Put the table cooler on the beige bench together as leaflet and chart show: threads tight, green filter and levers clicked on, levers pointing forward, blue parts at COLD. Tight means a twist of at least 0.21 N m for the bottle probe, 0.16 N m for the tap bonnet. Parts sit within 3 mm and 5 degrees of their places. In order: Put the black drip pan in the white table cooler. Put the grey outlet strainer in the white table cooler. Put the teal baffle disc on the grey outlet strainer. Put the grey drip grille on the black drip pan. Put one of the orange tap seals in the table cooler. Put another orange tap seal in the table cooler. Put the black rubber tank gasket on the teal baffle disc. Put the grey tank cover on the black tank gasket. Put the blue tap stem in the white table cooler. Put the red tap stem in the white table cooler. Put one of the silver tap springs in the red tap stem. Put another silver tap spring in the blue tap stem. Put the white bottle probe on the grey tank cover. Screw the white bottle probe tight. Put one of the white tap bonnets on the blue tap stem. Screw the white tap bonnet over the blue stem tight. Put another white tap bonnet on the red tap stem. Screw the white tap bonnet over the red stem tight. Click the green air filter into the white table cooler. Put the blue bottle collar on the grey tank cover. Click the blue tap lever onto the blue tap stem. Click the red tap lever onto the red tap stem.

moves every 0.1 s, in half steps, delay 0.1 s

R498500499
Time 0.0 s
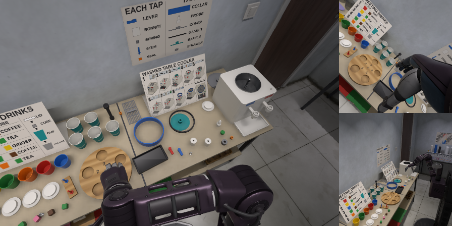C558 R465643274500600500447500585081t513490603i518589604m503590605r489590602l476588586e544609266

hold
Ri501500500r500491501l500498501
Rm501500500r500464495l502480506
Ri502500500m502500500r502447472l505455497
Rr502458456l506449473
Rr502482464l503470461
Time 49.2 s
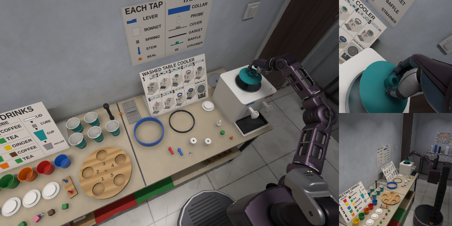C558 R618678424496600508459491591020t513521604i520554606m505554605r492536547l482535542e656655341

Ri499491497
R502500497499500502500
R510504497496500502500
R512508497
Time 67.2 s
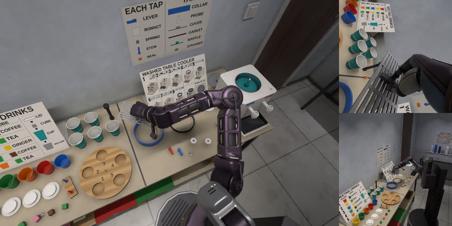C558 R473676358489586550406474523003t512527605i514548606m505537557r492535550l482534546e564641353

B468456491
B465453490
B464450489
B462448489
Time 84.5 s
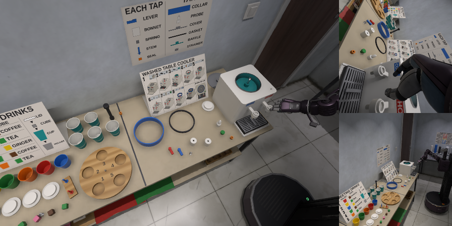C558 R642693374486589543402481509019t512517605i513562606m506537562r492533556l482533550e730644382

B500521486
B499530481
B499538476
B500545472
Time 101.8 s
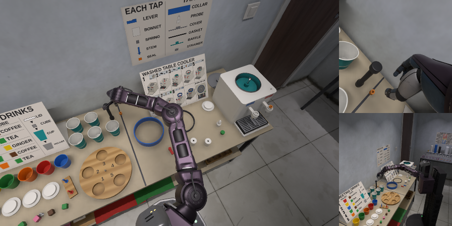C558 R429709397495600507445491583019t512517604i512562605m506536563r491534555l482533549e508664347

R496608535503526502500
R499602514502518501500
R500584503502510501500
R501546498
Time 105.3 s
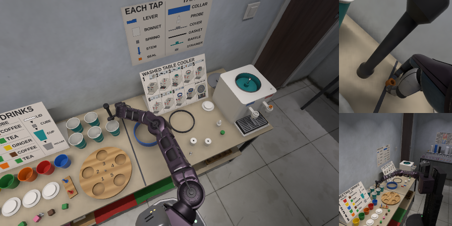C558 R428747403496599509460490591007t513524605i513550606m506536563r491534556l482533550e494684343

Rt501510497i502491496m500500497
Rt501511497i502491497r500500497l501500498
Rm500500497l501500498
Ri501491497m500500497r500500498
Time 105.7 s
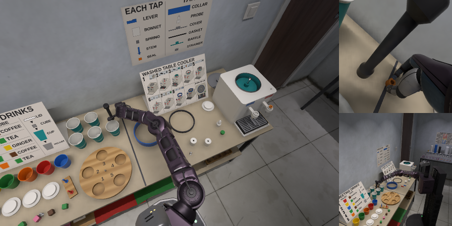C558 R428747403496599509460490591006t513524604i514549605m506536560r491533554l482533548e494684343

Rt501509498r500500498l500500498
Rm500500497r500500498l500500498
hold
R500496497t502510497m500500497r500500498l500501498
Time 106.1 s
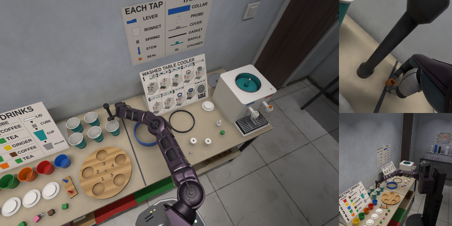C558 R428747403496599509460490591006t513524605i514549605m506536557r492533551l482533546e494684343

R500484497
R500470497
R502444497501494498500m500501499r500501498l500501499
R502422497501488498500
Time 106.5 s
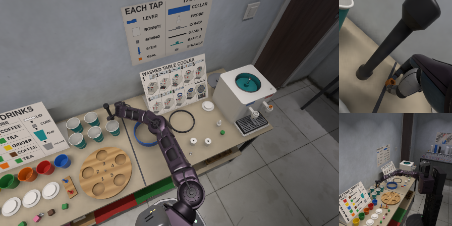C558 R428744403496599509460490591005t513525604i514549605m506536554r492533549l482534544e495683343

R501394498500476500500
R504378495500462500500
R506374482500452500500e550442510
R511380466500446500500r500501499l500501499
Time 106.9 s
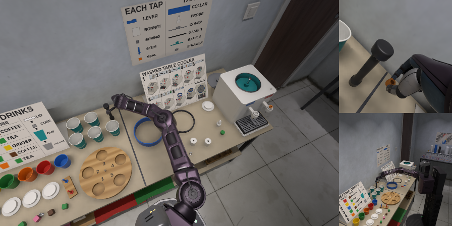C558 R428725403495599509446489583006t513525604i514549605m506537553r492534548l482534543e502674346

R517390445499442502500
R521404426499440502500
R524418413498440499500
R527428402498438499500r500501500
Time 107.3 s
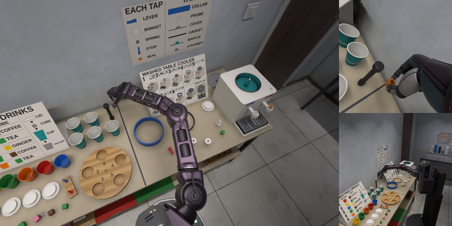C558 R431703393491599507418489556006t513525604i514549605m506537553r492535547l481535542e514665348

R531436397498438499500
R531438393498438499500
R530440392498438499500e532486497
R530442392498438499500
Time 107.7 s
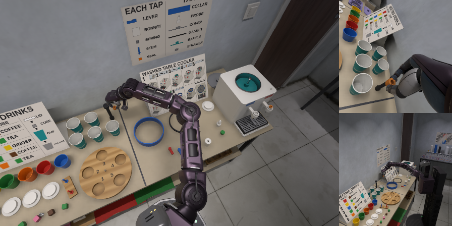C558 R437689373490599503402489517006t513525604i514549605m506537553r492536547l481535542e525663348

R530442392496438499500
R528446401497442498500
R518464433498462499500
hold
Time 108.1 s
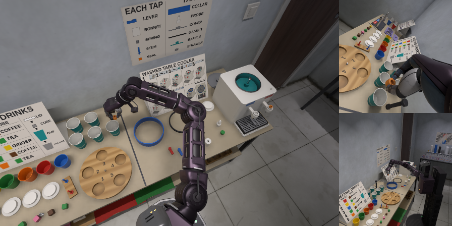C558 R443677352489599498404489475006t513525604i514549605m506537553r492536547l481535542e529660347

hold
hold
R500500497498500499500
hold
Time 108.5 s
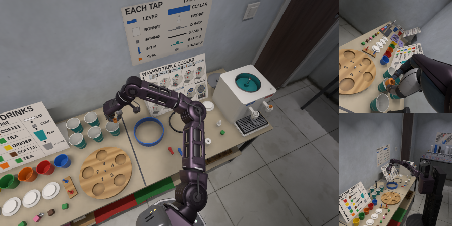C558 R444676349490599497406489468006t513525604i514549605m506537553r492536547l481535542e529660347

B499497496
B494490484
B488480468
B482471453
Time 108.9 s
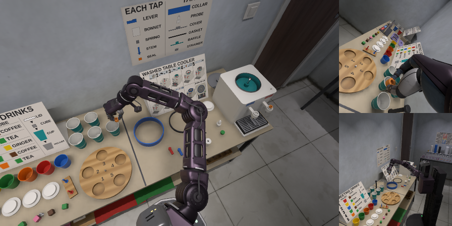C558 R447676351491600497405490470006t513525604i514549605m506537553r492536547l481535542e533660348

B478464442
B475460435
B475459434
B476461437
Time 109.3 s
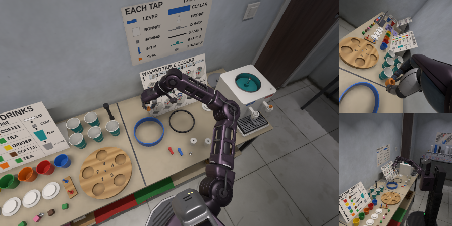C558 R487676367490599498401489487006t513525604i514549605m506537553r492536547l481535542e570660349

B478466444
B483474457
B490482472
R491500498 B496492488
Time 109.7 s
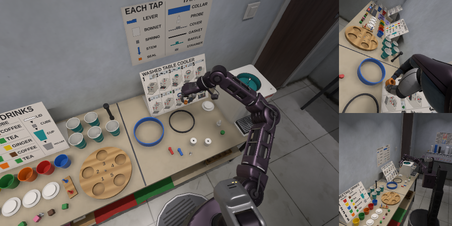C558 R528676375489599500401489504006t513525604i514549605m506537553r492536547l481535542e606660343

B499493489
B498485477
B496473461
B494462447
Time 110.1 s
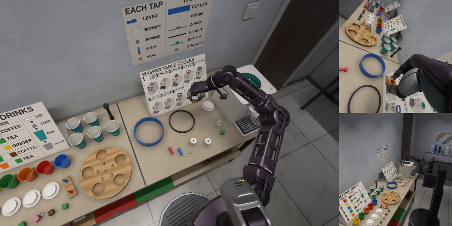C558 R537676377490600501401490509006t513525604i514549605m506537553r492536547l481535542e616660342

B493456438
B492453434
B492454435
B492458439
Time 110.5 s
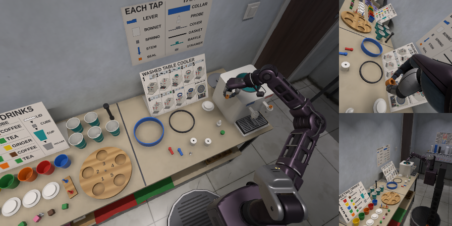C558 R583676384490599502404489527006t513525604i514549605m506537553r492536547l481535542e651660335

B494465448
B496473461
B498484477
hold
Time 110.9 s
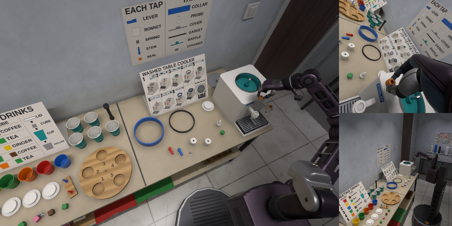C558 R621676383490599504410489542006t513525604i514549605m506537553r492536547l481535542e681660323

hold
hold
hold
hold
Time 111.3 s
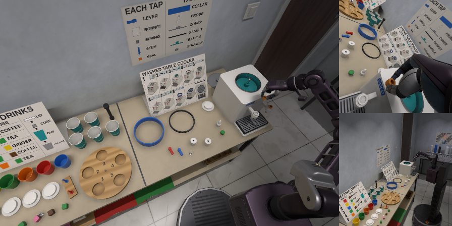C558 R622676382491599504410490543006t513525604i514549605m506537553r492536547l481535542e683660322

hold
hold
R502540491
R507580485500502497500
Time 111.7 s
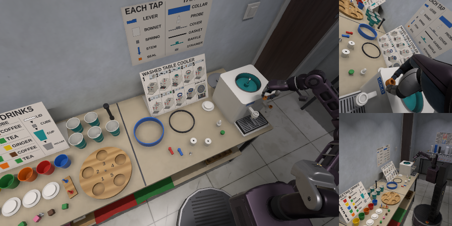C558 R623676383491599504410490543006t513525604i514549605m506537553r492536547l481535542e683660322

R509596482
R507588485500502497500
R501574488
R499556494
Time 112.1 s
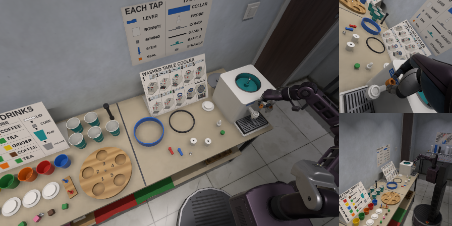C558 R625693380492600504411491544006t513525604i514549605m506537553r492536547l481535542e688667318

R500532497
R498510499
hold
hold
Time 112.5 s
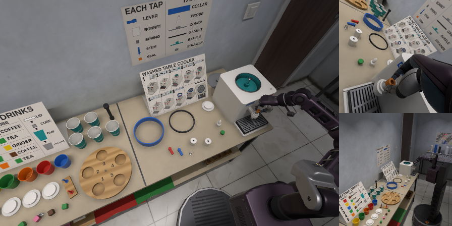C558 R625701379492600504411491544006t513525604i514549605m506537553r492536547l481535542e689670317

hold
R498504499
R496510499
R496512499498500499500
R497512500
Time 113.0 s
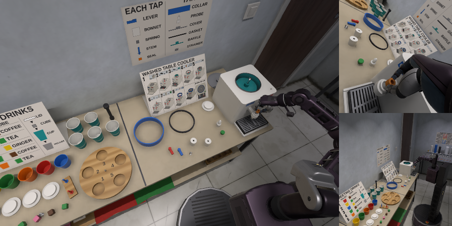C558 R625702379492600504411491544006t513525604i514549605m506537553r492536547l481535542e689670317

R498510499
R498510499
R498510499e501498498
R498510499e501498498
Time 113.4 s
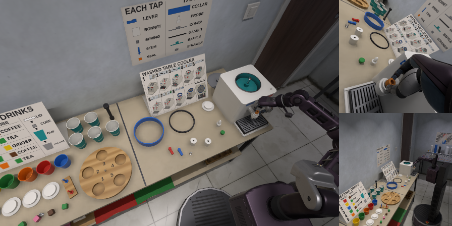C558 R625704379493600503411492544006t513525604i514549605m506537553r492536547l481535542e689671317

Re501500498
hold
hold
R498500499
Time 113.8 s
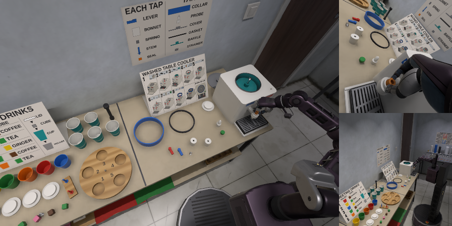C558 R625705379493600503411492544006t513525604i514549605m506537553r492536547l481535542e689671317

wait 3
R498502499
hold
hold
Rt500505499i500495499
Rt500499500i500499500
Rt500498500i500502500
Rt500495500i500503499
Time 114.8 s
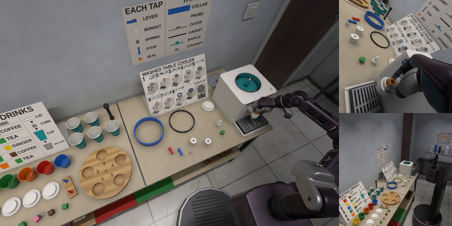C558 R625705379493600503411492544006t513525604i513551606m506537553r492536547l481535542e689671317

R498502499t500491500i500510499m500500502r500500501l500500501
Rt500489500i500510499m500499504r500497503l501498503
Rt500491500i500506500m500500505r500498505l500499503
Rt500499500m499500505r500499503l500498505
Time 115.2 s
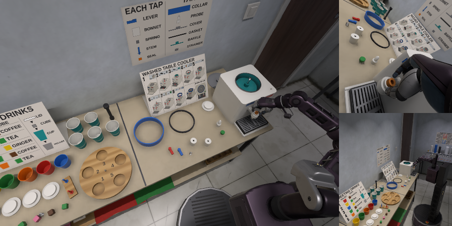C558 R625706380493600503411492544018t513517604i513559605m506537555r492535548l482535544e689671317

Rt500503501m499500505r500500502l500500503
Rr500500502l500500502
Rm500500502l500500501
Rr500500502l500500501
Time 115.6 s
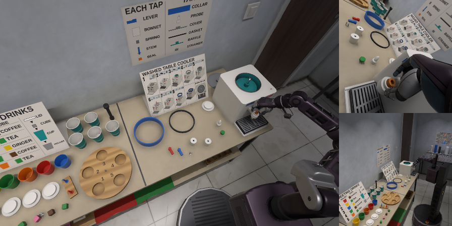C558 R625706379493600503411492544019t513517605i513561605m505536562r492534552l482534548e689671317

Rr500500503l501499502
R497496498
R497482498
R498462499
R498430499
R498412499
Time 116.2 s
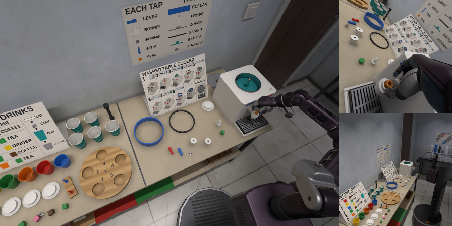C558 R625702379493600503411492544019t513517605i513561605m505537562r492533556l482533550e689670317

R497434498
R497472498
R498494499
hold
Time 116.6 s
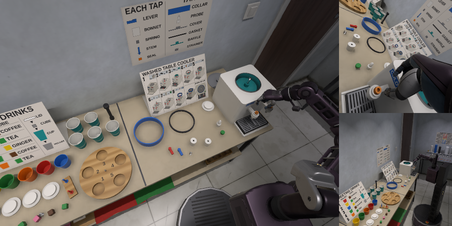C558 R625690379493600503411492544019t513517605i513561605m505537562r492533556l482533550e687666319

hold
Rt499500500i499501501
Rt499494501i499508502
Rt499484501i499517501
Rt500477499i500521499
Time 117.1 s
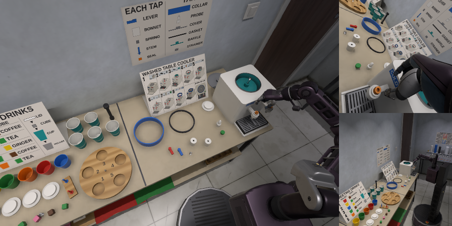C558 R625690379493600503411492544025t512514606i512567607m505537562r492533556l482533550e687666319

Rt501479497i501519497
hold
Rt500494498
hold
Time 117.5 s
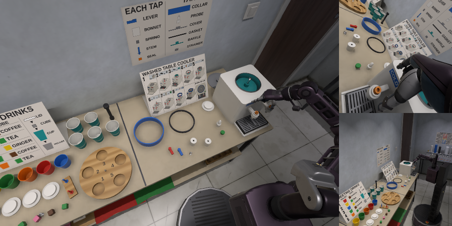C558 R625690379493600503411492544058t513491603i513588604m505537562r492533556l482533550e687666319

hold
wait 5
R490450497500504500500t500504501i499495501e492476504
R474412498502510501500t500511499i499489496e482456511
R436442494502516501500t501516493i500488491
